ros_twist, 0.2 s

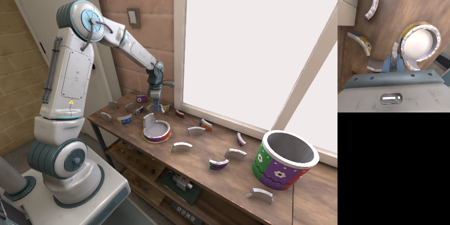R 541 49 91, -6 -2 -100, -83 -55 6, 13. Camera 35 -432 579, 63 50 -60, 61 -80 -2

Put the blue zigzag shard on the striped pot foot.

twist: {linear: {x: -0.013, y: -0.087, z: -0.055}, angular: {x: -0.02, y: -0.01, z: -0.54}}
gripper: {position: 0.000}
